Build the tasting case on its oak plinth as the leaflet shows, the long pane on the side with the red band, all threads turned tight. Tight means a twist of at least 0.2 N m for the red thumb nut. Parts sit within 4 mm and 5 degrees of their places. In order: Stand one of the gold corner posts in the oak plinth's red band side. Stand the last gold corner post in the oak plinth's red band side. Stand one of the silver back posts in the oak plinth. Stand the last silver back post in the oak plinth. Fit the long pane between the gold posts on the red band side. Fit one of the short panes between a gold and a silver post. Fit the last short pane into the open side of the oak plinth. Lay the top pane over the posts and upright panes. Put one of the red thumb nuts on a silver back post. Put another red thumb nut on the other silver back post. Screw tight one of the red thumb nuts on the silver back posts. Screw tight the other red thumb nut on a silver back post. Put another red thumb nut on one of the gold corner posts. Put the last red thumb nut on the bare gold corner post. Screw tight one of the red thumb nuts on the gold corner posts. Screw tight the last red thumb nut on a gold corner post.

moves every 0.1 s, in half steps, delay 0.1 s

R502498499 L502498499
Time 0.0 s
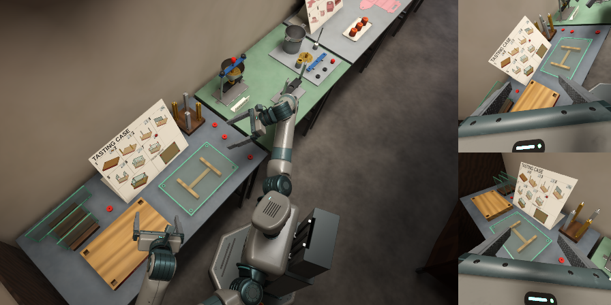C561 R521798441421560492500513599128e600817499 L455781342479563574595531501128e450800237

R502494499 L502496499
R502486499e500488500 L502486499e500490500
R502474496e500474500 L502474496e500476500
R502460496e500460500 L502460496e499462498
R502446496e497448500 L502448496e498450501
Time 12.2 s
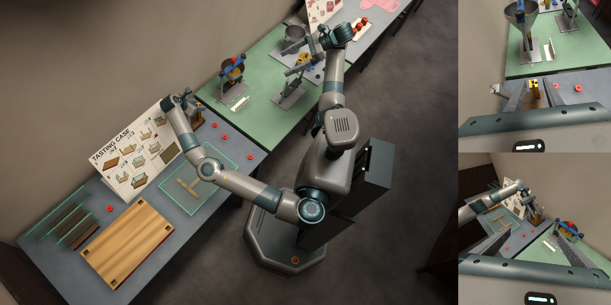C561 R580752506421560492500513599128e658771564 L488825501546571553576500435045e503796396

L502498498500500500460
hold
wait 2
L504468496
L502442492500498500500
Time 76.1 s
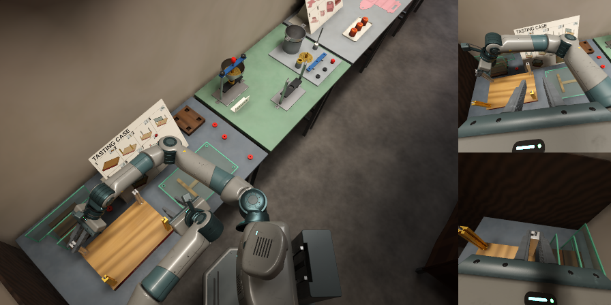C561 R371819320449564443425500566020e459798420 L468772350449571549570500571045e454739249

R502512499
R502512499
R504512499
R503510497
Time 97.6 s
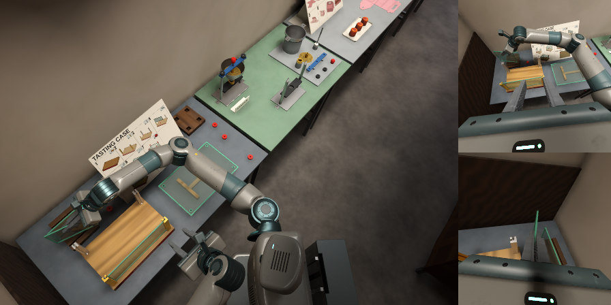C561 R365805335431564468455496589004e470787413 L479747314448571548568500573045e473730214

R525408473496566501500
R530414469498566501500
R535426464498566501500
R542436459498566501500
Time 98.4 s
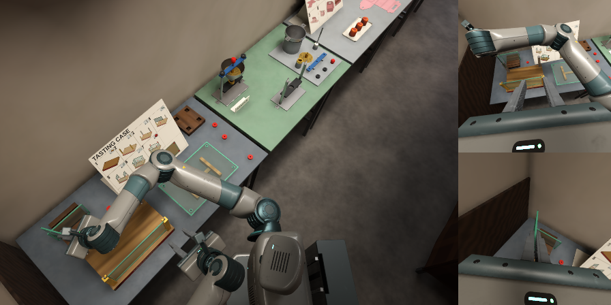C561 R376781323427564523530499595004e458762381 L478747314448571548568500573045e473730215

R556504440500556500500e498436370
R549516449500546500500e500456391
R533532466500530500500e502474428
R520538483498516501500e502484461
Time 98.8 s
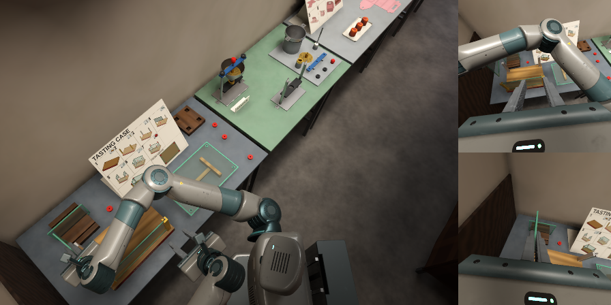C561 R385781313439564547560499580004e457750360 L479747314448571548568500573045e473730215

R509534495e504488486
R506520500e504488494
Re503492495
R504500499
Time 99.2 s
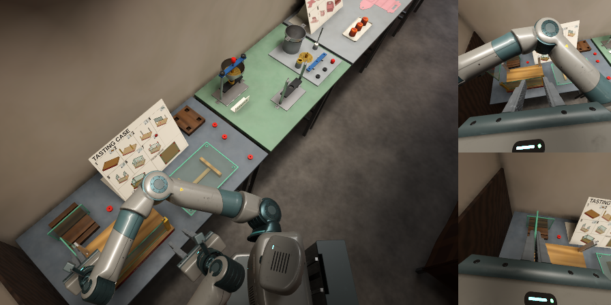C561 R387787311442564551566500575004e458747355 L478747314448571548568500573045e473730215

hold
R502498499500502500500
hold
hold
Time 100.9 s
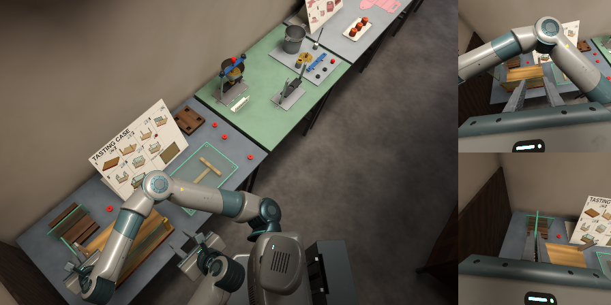C561 R387788311443564551566500575004e458746355 L479747314448571548568500573045e473730215

R504512499e501496497
R504512499e501498497
R504512499e501500497
R502512499e501500497
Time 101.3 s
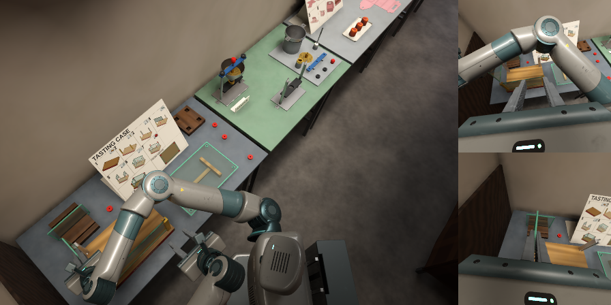C561 R387790311443564551566500575004e459746355 L479747314448571548568500573045e473730215

R503512501e499502498
R503510501e499500498
R504510501e499500498
R504512499e499502496
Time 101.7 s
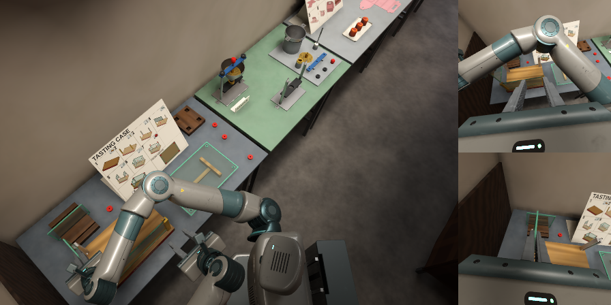C561 R387793311443564551566500575004e459745355 L479747314448571548568500573045e473730215

R502510499e499502496
R502504499
hold
hold
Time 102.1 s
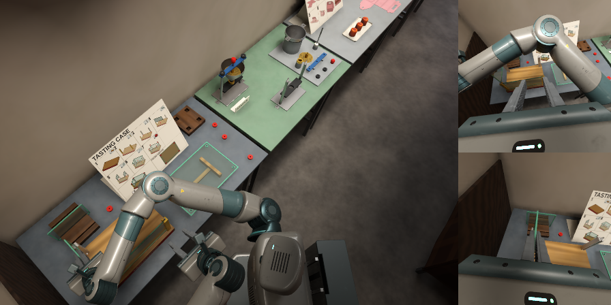C561 R387795311443564551566500575004e459745355 L479747314448571548568500573045e473730215

R503524501e502498493
R503552501e498504492
R503580501e489522493
R504592499e482540495
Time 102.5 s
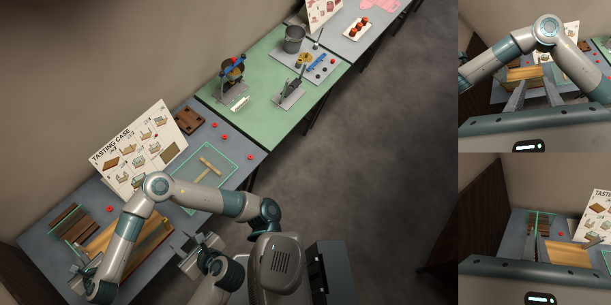C561 R387798311443564551566500575004e459744354 L479747314448571548568500573045e473730215

R504598499
R504594499
R503580501
R504562501
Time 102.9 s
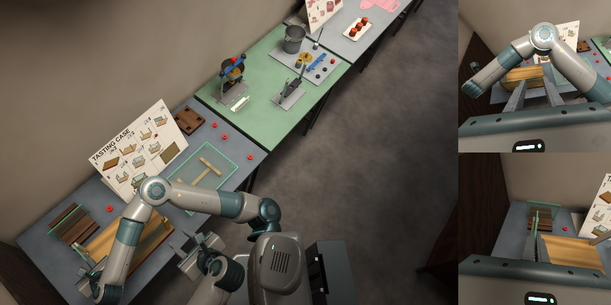C561 R387814311443564551567500575004e456751354 L478747314448571548568500573045e473730215

R504544501
R504534499
R502520499
R502508499
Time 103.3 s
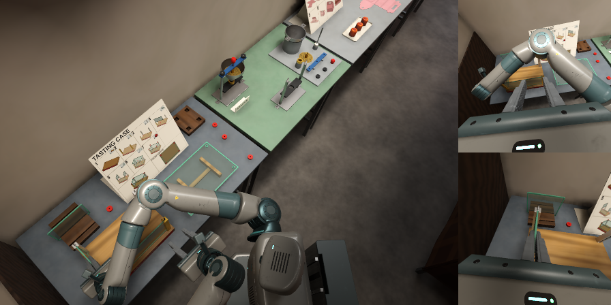C561 R388824311442564551566500575004e454757353 L479747314448571548568500573045e473730215

hold
hold
R504498499500500500525
hold
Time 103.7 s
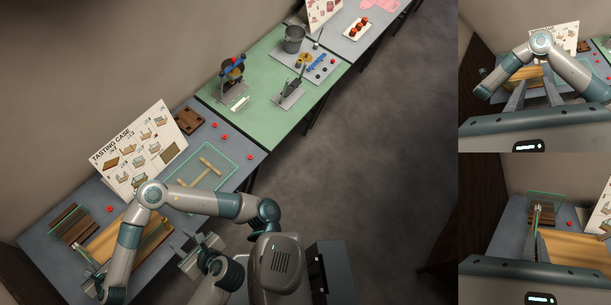C561 R387825311443564551566500575004e454757353 L479747314448571548568500573045e473730215

hold
hold
R504482499
R507454496
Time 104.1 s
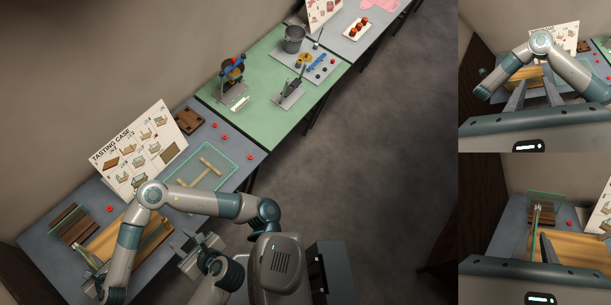C561 R388825311443564551566500575029e454757353 L479747314448571548568500573045e473730215

R507424496500496500500
R506406500501490502500
R497412516500478500500
R479434534500464500500e526460582
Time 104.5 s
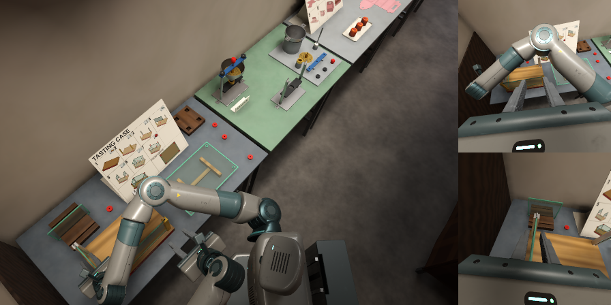C561 R388813310441564549564500577029e456752354 L479747314448571548568500573045e473730215

R464458552502452499500
R456472560502444499500
R455476563502440499500
R455478561502440499500
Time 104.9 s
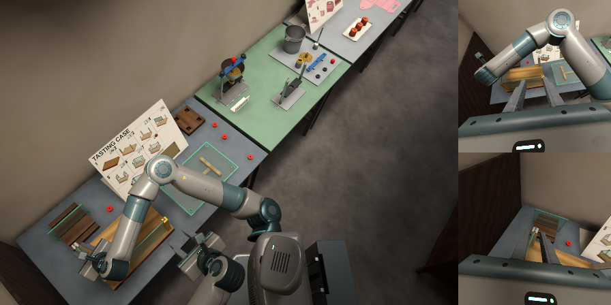C561 R382806318430564532540499591029e461746371 L479747314448571548568500573045e473730214

R456482560503440501500
R458488560501440502500e547534628
R458494560500438500500e551538620
R460496559502438499500
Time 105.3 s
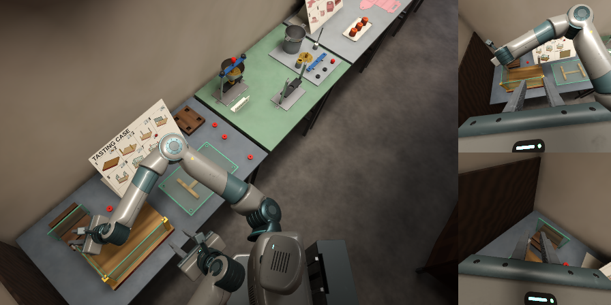C561 R374804329424564506506498600029e468750395 L479747314448571548568500573045e473730214

R460500559502438499500
R462504558503438501500
R464508558501440502500
R467510553501444502500
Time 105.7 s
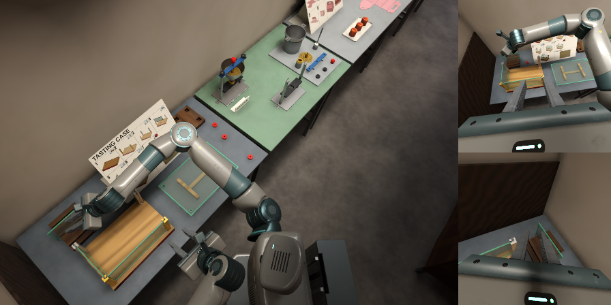C561 R367805339427565479470497595029e476757411 L479747314448571548568500573045e473730214

R470510550501448502500
R471512547501450504500
R472512549501450504500e482588508
R472520545501452504500e470592493
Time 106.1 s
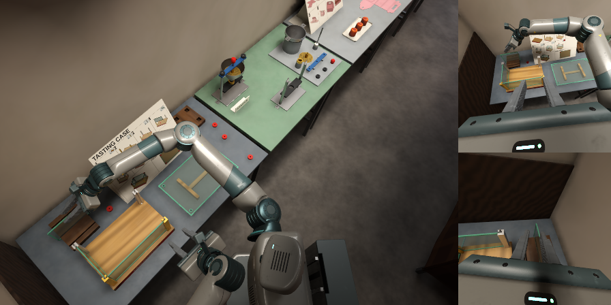C561 R362807348436565458443497582029e479766418 L479747314448571548568500573045e473730214

R475530540501454502500e461590477
R480540521501466502500e465564471
R485542505501480502500
R489534493
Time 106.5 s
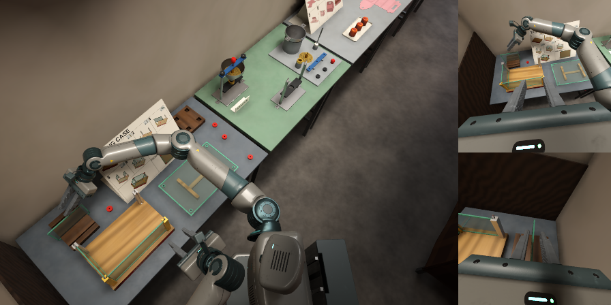C561 R357813355448564444425497566029e474780417 L478747314448571548568500573045e473730214

R496518493
hold
R501502497
hold
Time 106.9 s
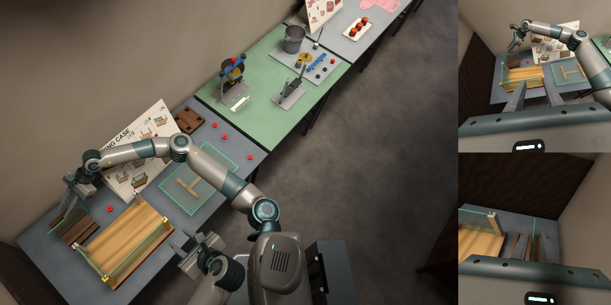C561 R356816354448564443424496565029e472783415 L479747314448571548568500573045e473730214

R501498497500498500500
hold
hold
R503498497
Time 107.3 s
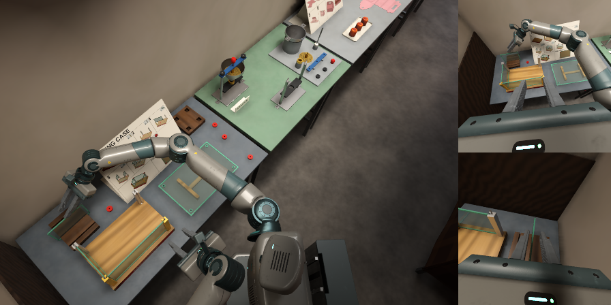C561 R356816354449564443423496564029e472784415 L479747314448571548568500573045e473730214

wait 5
R503496497
R503496495
hold
hold
hold
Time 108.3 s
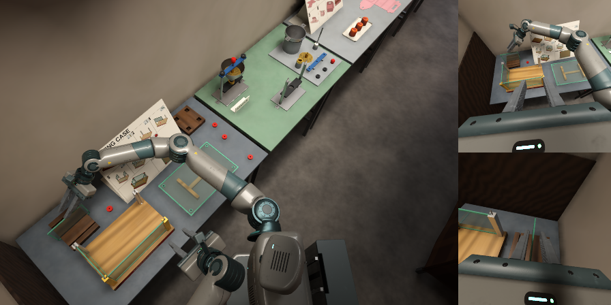C561 R356817354449564443423496564029e472784414 L479747314448571548568500573045e473730214

R497516490
R491534486
R488550481
R488550481
R490548482
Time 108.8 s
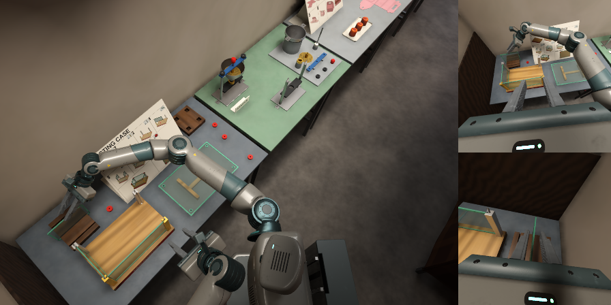C561 R354821352449564443423496564029e471786413 L479747314448571548568500573045e473730214

R491542484
R491536484
R491530486
R495520491
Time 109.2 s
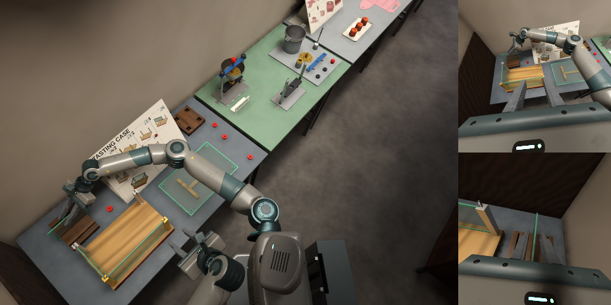C561 R352829349449564443423496564029e469790411 L479747314448571548568500573045e473730214

hold
R503500497
R503496497
R503496497500500500471
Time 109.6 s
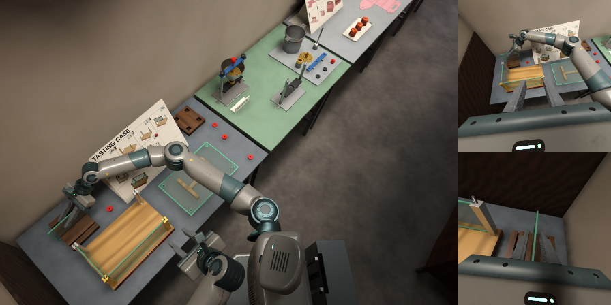C561 R351832348449564443423496564029e468792410 L479747314448571548568500573045e473730214

hold
hold
hold
hold
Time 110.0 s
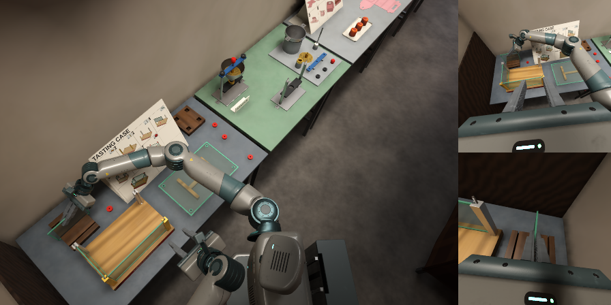C561 R351832348449564443423496564004e468792410 L479747314448571548568500573045e473730214

hold
R503470497
R504444494
R508418487500504500500
R513410475500508500500
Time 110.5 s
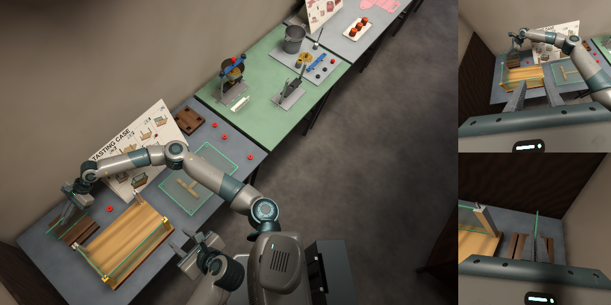C561 R351827348449564443423496564004e468790410 L478747314448571548568500573045e473730214

R517400461501512502500
R522394451500514500500
R525390446500516500500e506424492
R528390443500518500500
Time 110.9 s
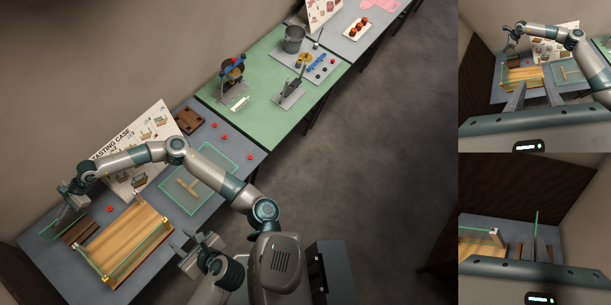C561 R353811342445564446428496569004e469781410 L479747314448571548568500573045e473730214

R528388443500518500500
R527390441500518500500
R526392443500516500500
R523400446500516500500
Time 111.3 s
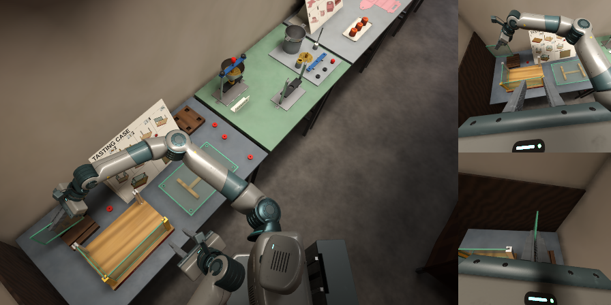C561 R358793332440564453436496577004e470767408 L479747314448571548568500573045e473730214

R519416456500514500500
R516436465500510500500
R512462479
R507480489501502502500
